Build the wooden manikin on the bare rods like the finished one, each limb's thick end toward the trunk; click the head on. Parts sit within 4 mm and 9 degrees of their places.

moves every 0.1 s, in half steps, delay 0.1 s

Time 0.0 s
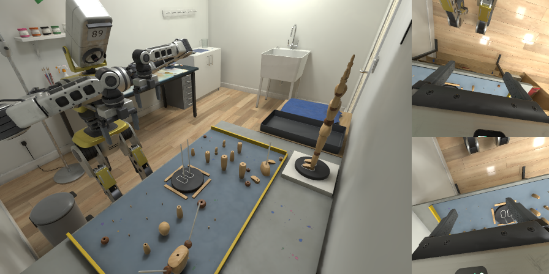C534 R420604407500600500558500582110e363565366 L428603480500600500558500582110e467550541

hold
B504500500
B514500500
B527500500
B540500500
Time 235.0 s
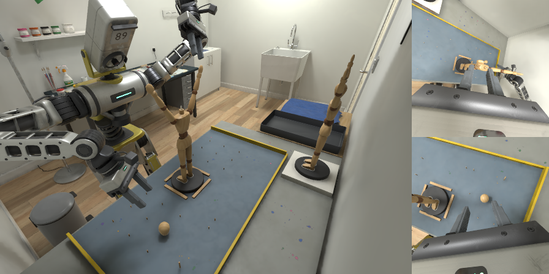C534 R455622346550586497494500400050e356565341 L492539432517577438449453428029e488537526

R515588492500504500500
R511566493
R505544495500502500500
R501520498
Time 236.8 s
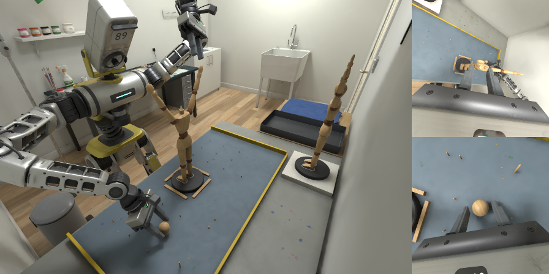C534 R465653343549587496491500400050e372574339 L492539432517577438449453428029e488537526

hold
hold
R500500500500500500460
R500500500500500500460
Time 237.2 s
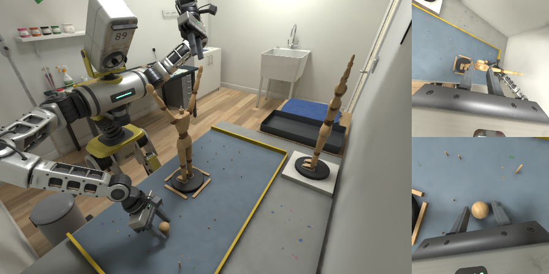C534 R465654343550587495491500400045e373575339 L492539432517577438449453428029e488537526

R500500500500500500460
R500500500500500500490
R500500500500500500490
R500500500500500500490
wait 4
R500482500
R499460502
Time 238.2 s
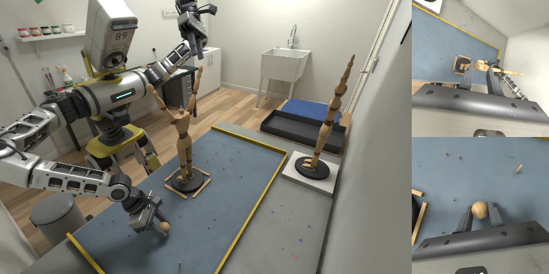C534 R465653343550587496491500400034e373574339 L492539432517577438449453428029e488537526

R491434513
R482418525
R470414538
R461416549e452466506
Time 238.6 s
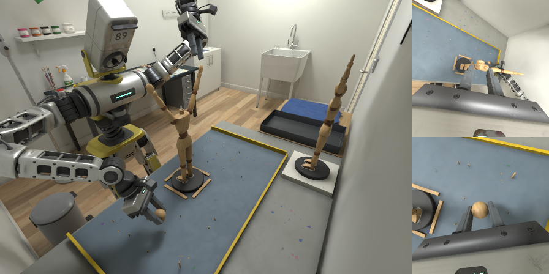C534 R461636348550587495491500400034e365569339 L492539432517577438449453428029e488537526

R458416554
R458416556
R458416556
R460416555
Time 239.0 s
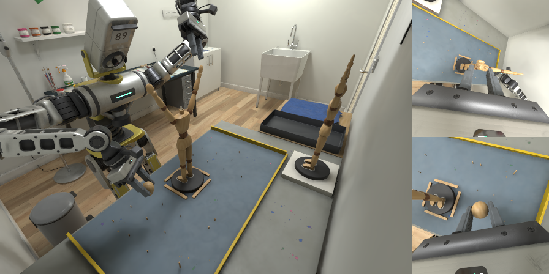C534 R452618360550586495491500400034e356563341 L492539432517577438449453428029e488537526

R464416556
R469414559e491464513
R480414563e503452514
R494414565e520446516
